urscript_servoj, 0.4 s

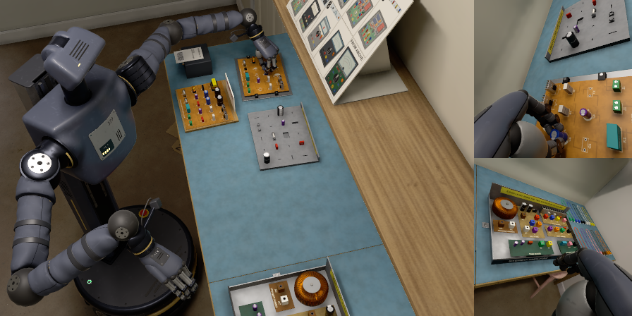R joints 68 57 -46 114 -119 92 -136, 544 -278 224, 0 0 -100, 100 0 0, 96, tips 15 -12 123, 21 106 124, 4 106 125, -13 107 122, -28 104 102. L joints 124 113 -120 63 110 -69 -68, 276 737 43, -1 3 -100, -97 25 2, 7, tips 15 -35 124, 24 -55 125, 6 -58 125, -10 -43 56, -22 -42 51. Torso joints 636. Base. Camera 1069 -729 1486, -35 53 -77, 87 50 -6
servoj([1.1865, 1.0003, -0.8089, 1.9812, -2.0839, 1.6029, -2.3741]) # right
rq_move(0) # right
set_thumb([0.015, -0.012, 0.123]) # right
set_index([0.021, 0.106, 0.124]) # right
set_middle([0.004, 0.106, 0.125]) # right
set_ring([-0.013, 0.107, 0.122]) # right
set_little([-0.028, 0.104, 0.102]) # right
servoj([2.1657, 1.9760, -2.0888, 1.1037, 1.9213, -1.2001, -1.1915]) # left
rq_move(236) # left
set_thumb([0.015, -0.035, 0.124]) # left
set_index([0.024, -0.055, 0.125]) # left
set_middle([0.006, -0.058, 0.125]) # left
set_ring([-0.010, -0.043, 0.056]) # left
set_little([-0.022, -0.042, 0.051]) # left
set_torso([0.636])
set_base([0.000, 0.000, 0.0000])

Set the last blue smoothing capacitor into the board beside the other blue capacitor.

servoj([1.1924, 0.9905, -0.8128, 1.9776, -2.0880, 1.6101, -2.3721]) # right
servoj([2.1991, 1.9698, -2.1672, 1.0658, 1.9506, -1.1710, -1.2312]) # left
rq_move(255) # left
set_thumb([0.018, -0.063, 0.112]) # left
set_index([0.021, -0.041, 0.119]) # left
set_middle([0.006, -0.045, 0.118]) # left
set_ring([-0.010, -0.042, 0.056]) # left
set_base([0.000, 0.000, -0.0001])
